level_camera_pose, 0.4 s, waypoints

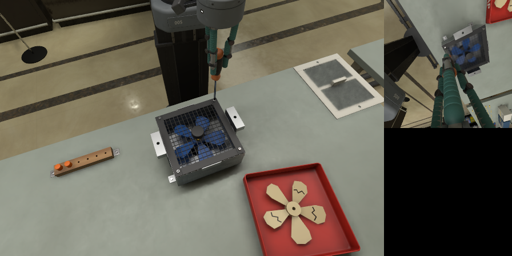R 49 428 449, 0 100 -1, 62 -1 -79, 33. Base. Camera 687, -4 86 50, 100 4 0
R512607362500600499562499421033 B500500500

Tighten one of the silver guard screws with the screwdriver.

R512609362500600499561499421024
